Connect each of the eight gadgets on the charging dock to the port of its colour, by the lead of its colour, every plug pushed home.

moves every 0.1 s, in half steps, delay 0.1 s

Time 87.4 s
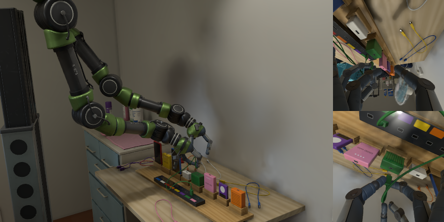C512 R524648631546587520421529554051t500488643i512604628m488509641e420570582 L534639649521577440598488518067t500521645i512397628m488478646e428558678

hold
hold
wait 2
R497500496
hold
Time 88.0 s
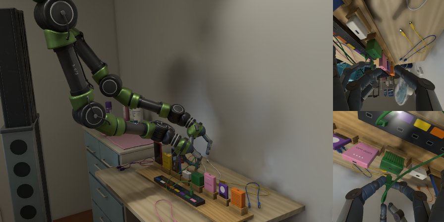C512 R524648631546587520421529554051t500488643i512604628m488509641e420570582 L534639649521578440598488518067t500521645i512397628m488478646e428558678

hold
L496496499
hold
hold
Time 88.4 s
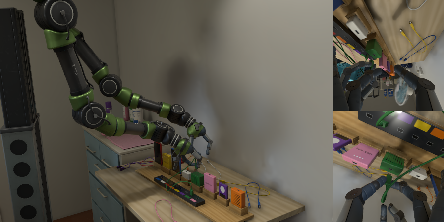C512 R524648631546587520421529554051t500488643i512604628m488509641e420570582 L534639649521578441598488518067t500521645i512397628m488478646e428559678

hold
R506506499506490509500
R512514498509480515500
R512520498509480515500
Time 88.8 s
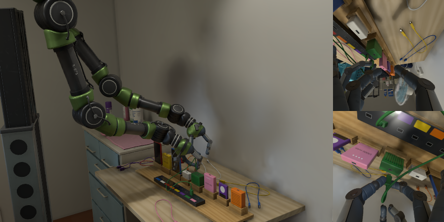C512 R524650631541588524417525550051t500488643i512604628m488509641e421570582 L534639649521578440598488518067t500521645i512397628m488478646e428559678

R506520499
R500516500502496502500
R498510500
R498506500502492500500
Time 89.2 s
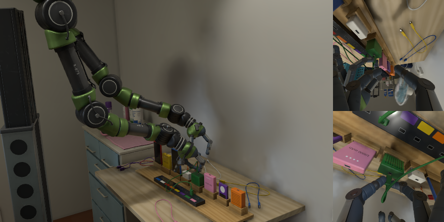C512 R525653631537589528414521547051t500488643i512604628m488509641e423570582 L534639649521578440598488518067t500521645i512397628m488478646e428559678

R498506500500488500500
R498508498500502500500
R496508499500520500500
R496508499500516500500
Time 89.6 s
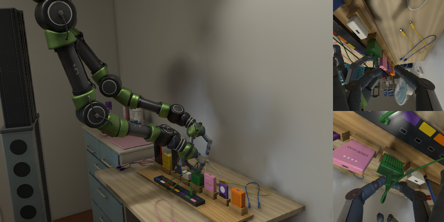C512 R525654631537588529414521547051t500488643i512604628m488509641e424569582 L534639649521578440598488518067t500521645i512397628m488478646e428559678

R498508498500502500500
R498508498498492500500
hold
hold
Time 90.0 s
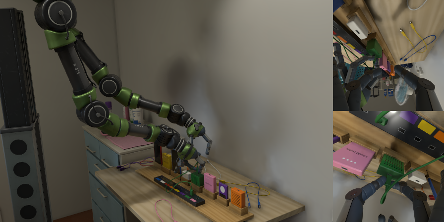C512 R525654631537588528414521547051t500488643i512604628m488508641e424569582 L534639649521578440598488518067t500521645i512397628m488478646e428559678

R497506496500500500500
hold
hold
hold
R498510498498498500500
